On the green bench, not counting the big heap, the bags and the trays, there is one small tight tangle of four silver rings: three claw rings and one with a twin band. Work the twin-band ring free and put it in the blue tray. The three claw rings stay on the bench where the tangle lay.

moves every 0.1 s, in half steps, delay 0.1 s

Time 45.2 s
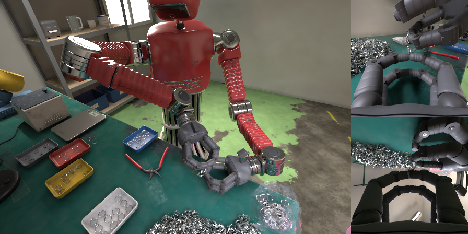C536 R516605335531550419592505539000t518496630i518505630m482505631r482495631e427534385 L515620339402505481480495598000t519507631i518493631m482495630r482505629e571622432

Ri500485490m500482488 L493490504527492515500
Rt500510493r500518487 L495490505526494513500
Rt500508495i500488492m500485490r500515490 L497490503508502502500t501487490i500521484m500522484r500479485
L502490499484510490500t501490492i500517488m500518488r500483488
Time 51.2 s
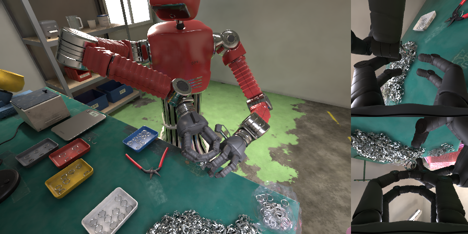C536 R516596335531550419592505539000t519496630i518505630m482505631r482495631e425528388 L518610336424523439475576559030t518523631i518477631m482477630r482523631e598620442

L489498495
Rm500488492 L485498494
Rm500488493 L487498494
L492498498
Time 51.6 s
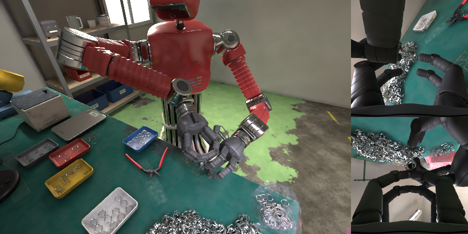C536 R516596335531550419592505539000t519496630i518505630m482505631r482495631e425528388 L516611335424523439475576559030t518523631i518477631m482477630r482523631e597620441

hold
hold
Lt500497500i500502500m500502500r500498500
Lt500494500i500505500m500505500r500495500
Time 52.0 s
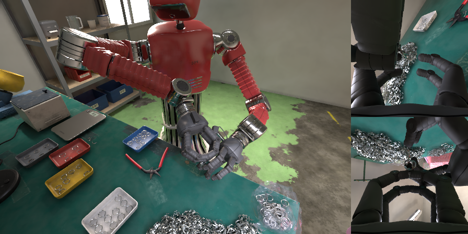C536 R516596335531550419592505539000t519496630i518505630m482505631r482495631e425528388 L515611334424523439475576559030t518523631i518477631m482477630r482523631e596620441

Lt500494500r500495500
Li500505500m500505500r500495500
Lt500498500i500504500m500504500r500496500
Rm500488492r500513492 Lt500503500i500501500m500501500r500499500
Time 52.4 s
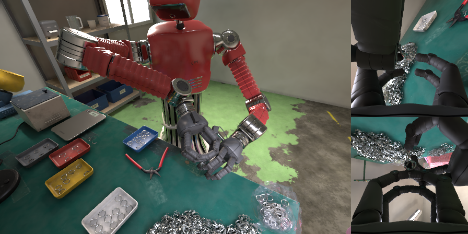C536 R516596335531550419592505539000t519496630i518505630m482505631r482495631e425528388 L515611334424523439475576559020t518517631i518482631m482482630r482518631e596620441

Lt500500498i500503498m500503498r500497498
Rm500488493r500512492 Lt500500498i500502498m500501498r500498498
Lt500498499i500504499m500503499r500497499
hold
